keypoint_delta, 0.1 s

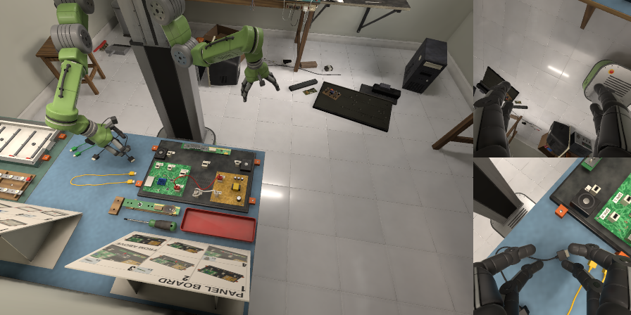R -458 750 551, 35 91 22, 54 0 -84, 44, tips 18 -30 130, 18 30 131, -18 23 146, -18 -23 146. L 108 650 777, 22 96 14, -95 25 -20, 126, tips 18 74 147, 18 -74 147, -18 -74 147, -18 74 147. Base. Camera 825, 1 83 55, 100 -1 0

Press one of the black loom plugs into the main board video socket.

R478507507551486489521486484t500500500i500499499m500500500r500500500 L500500500500500500500500500 B500500500
